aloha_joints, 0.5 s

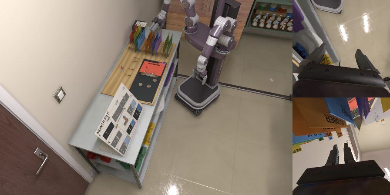R joints 80 19 34 112 -97 -76 25, 325 -436 220, 94 23 -26, -19 97 16, 20. L joints 7 12 36 101 0 32 -7, 403 228 113, 0 0 -100, 0 100 0, 94. Torso joints 689. Base. Camera 1416 864 1482, -34 -47 -81, -75 65 -6
[0.117, 0.205, 0.624, 1.758, 0.000, 0.556, -0.118, 1.00, 1.389, 0.329, 0.594, 1.954, -1.698, -1.335, 0.442, 0.21, 0.689, 0.000, 0.000, 0.000]

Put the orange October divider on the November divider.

[0.116, 0.205, 0.624, 1.757, -0.002, 0.556, -0.115, 1.00, 1.584, 0.684, 0.537, 1.565, -2.129, -1.408, 0.301, 0.21, 0.689, 0.000, 0.000, 0.000]
